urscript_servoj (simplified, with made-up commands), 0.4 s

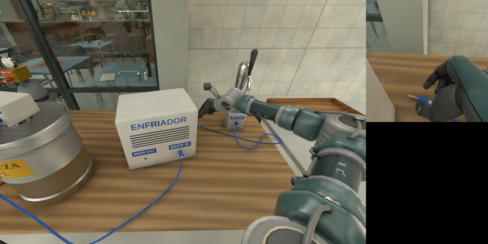R joints 81 96 -88 91 -109 35 -106, 524 -577 103, 50 31 -81, 55 -83 2, 14, tips 15 27 124, 15 67 126, 6 44 74, -10 40 66, -21 39 60. Torso joints 586. Base. Head -44 36. Camera 114 -66 524, 58 -56 -59, -70 -72 0
servoj([1.4178, 1.6779, -1.5358, 1.5907, -1.8980, 0.6104, -1.8455])
rq_move(219)
set_thumb([0.015, 0.027, 0.124])
set_index([0.015, 0.067, 0.126])
set_middle([0.006, 0.044, 0.074])
set_ring([-0.010, 0.040, 0.066])
set_little([-0.021, 0.039, 0.060])
set_torso([0.586])
set_base([0.000, 0.000, 0.0000])
set_head([-0.7696, 0.6229])

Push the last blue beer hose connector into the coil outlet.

servoj([1.3758, 1.6868, -1.5694, 1.5839, -1.9548, 0.5703, -1.7653])
set_thumb([0.015, 0.026, 0.125])
set_index([0.015, 0.067, 0.125])
set_middle([0.006, 0.044, 0.073])
set_little([-0.021, 0.039, 0.059])
set_base([0.000, 0.000, 0.0001])
